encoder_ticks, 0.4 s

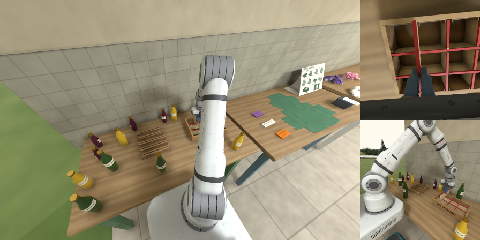R joints 28 36 103 0 41 -21, 532 -252 127, 0 0 -100, -13 -99 0, 4. Torso joints 536. Base. Camera -1 119 769, 65 -27 -71, -39 -92 0
2369,2459,3224,2051,2509,1811,4,536,0,0,2048

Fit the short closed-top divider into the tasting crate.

2367,2474,3226,2051,2492,1812,0,536,0,0,2048
